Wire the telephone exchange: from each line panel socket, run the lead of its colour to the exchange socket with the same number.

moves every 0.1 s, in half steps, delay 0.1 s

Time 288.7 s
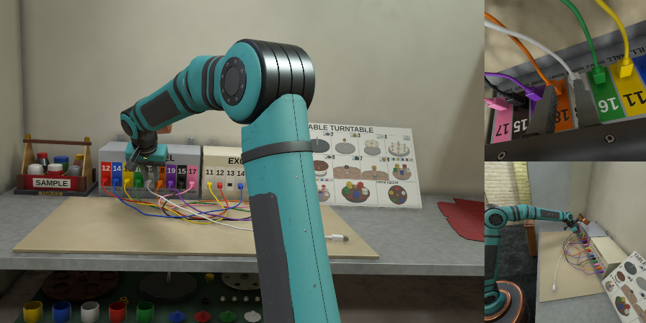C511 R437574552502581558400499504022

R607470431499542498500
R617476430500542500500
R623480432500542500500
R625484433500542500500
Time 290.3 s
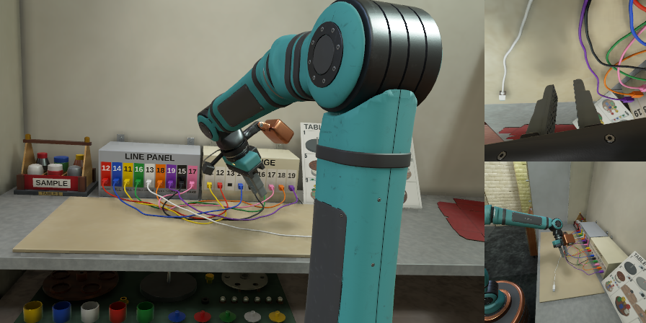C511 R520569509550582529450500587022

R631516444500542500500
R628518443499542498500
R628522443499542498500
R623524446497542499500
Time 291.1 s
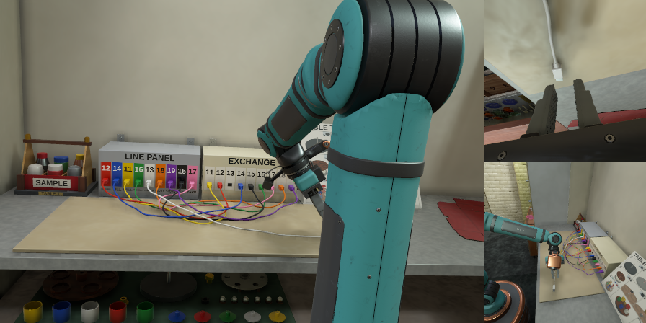C511 R559576491557582502496500600022

R523508489500514500500
hold
hold
R501498497
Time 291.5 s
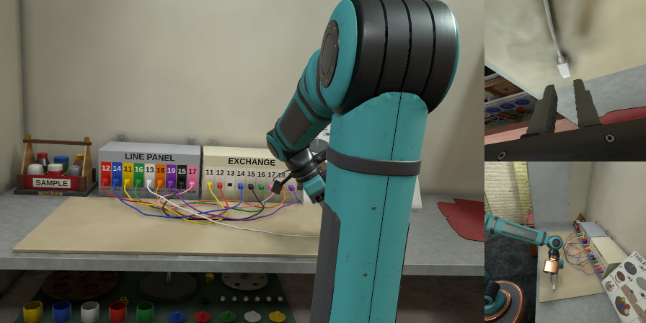C511 R563578489557582498504500600022

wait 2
R504510498
R511522499
R513536500
R511540499
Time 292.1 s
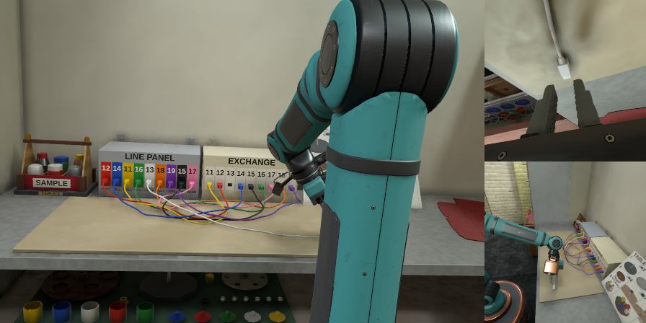C511 R564579489557582497504500600022

R505538497
R502532499
R499520498
hold
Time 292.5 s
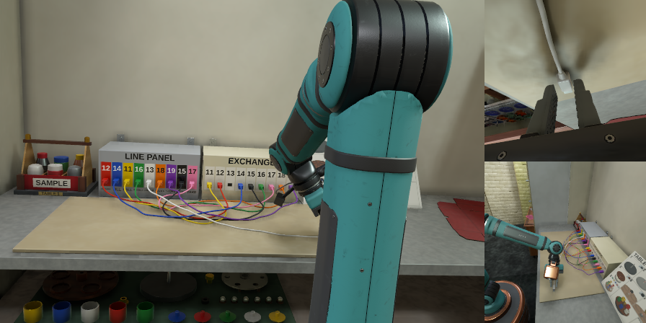C511 R565587489557582497504500600022

hold
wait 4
R500498500
hold
hold
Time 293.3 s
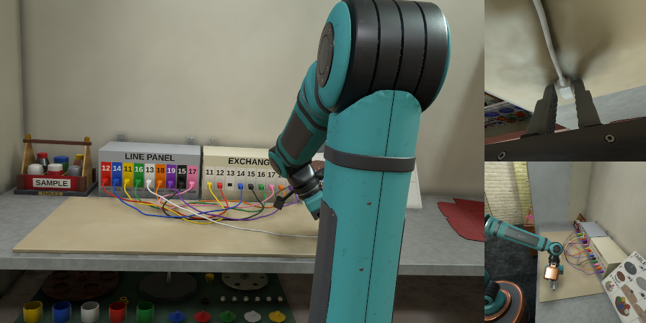C511 R565588489557582497504500600022

R499498498
hold
hold
R499498498500500500478
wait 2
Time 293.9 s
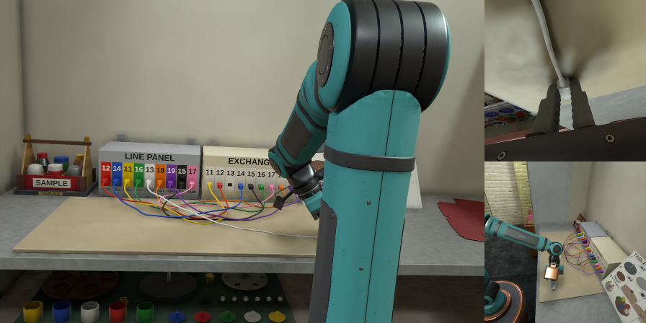C511 R565588489557582497504500600014

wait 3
R497494499502498499500
R495482503502492499500
R486468509502482499500
R471454523500470500500
R452450539500460500500
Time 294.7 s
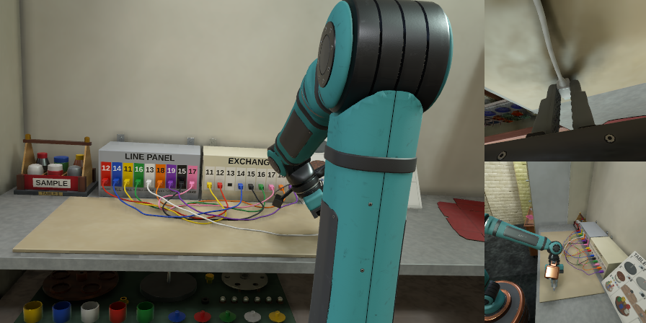C511 R565587490557582499502500600014

R437450553500454500500
R426456562500452500500
R421464567502450499500
R418470570503450501500
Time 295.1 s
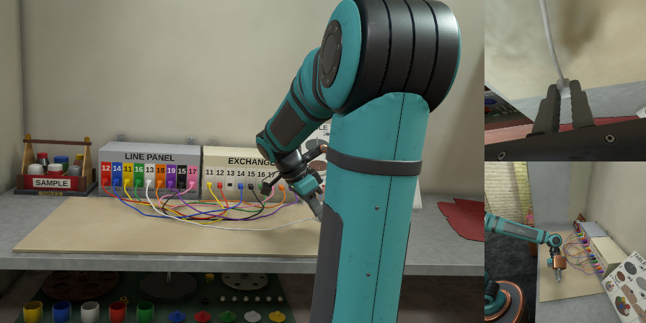C511 R555578498556582514475501597014

R418474570503450501500
R419476572501450502500
R419480572501450502500
R420484574501450502500
